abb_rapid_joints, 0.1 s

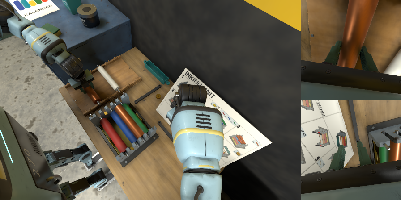R joints 117 31 -111 79 -78 78 -43, 562 -209 178, 0 -1 -100, -100 3 0, 29. L joints 104 57 -119 124 70 -66 -17, 349 263 32, 1 1 -100, 100 0 1, 44. Torso joints 483. Base. Camera 336 -270 744, 31 32 -89, 77 -64 4
T_ROB_R: MoveAbsJ [117.0,30.9,-110.8,78.9,-77.5,77.8,-43.4], vmax, fine, tool0;
T_ROB_R: g_MoveTo 28.9;
T_ROB_L: MoveAbsJ [103.8,56.5,-119.4,124.3,70.1,-66.0,-17.3], vmax, fine, tool0;
T_ROB_L: g_MoveTo 43.5;
Set_torso [483.5];
Set_base [0.0,0.0,0.0];

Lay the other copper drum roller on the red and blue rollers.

T_ROB_R: MoveAbsJ [116.8,31.0,-110.9,79.0,-77.6,77.7,-43.4], vmax, fine, tool0;
T_ROB_L: MoveAbsJ [107.4,56.1,-119.1,126.6,72.8,-67.9,-16.0], vmax, fine, tool0;
T_ROB_L: g_MoveTo 33.6;
